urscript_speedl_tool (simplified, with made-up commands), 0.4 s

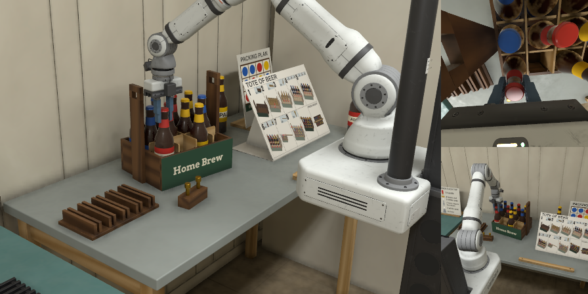R -162 511 1599, 0 100 0, 75 0 67, 31. Base. Camera 733, 1 35 94, 100 -2 0

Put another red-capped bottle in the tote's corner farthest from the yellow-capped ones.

speedl(in_tool([-0.001, 0.001, 0.025, 0.00, 0.00, 0.00]), a=5)
rq_move(255)
set_base([0.000, 0.000, 0.000])
